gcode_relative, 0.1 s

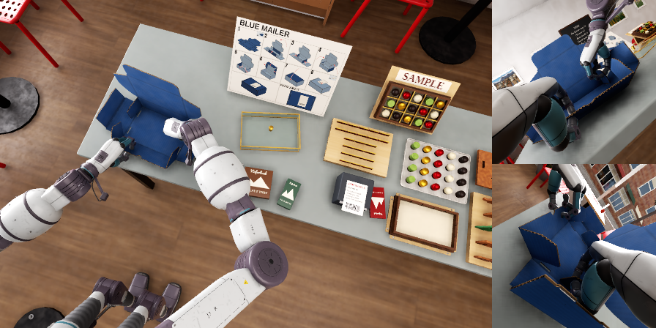R 756 -77 841, 34 -7 -94, 11 99 -3, 0, tips 25 47 132, 29 65 135, 9 56 78. L 637 105 827, 54 -14 -83, -80 21 -56, 0, tips 25 -45 133, 28 -68 136, 8 -54 86. Base. Camera 377 -411 1936, 29 6 -96, 29 -96 2

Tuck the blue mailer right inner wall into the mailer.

G4 P0
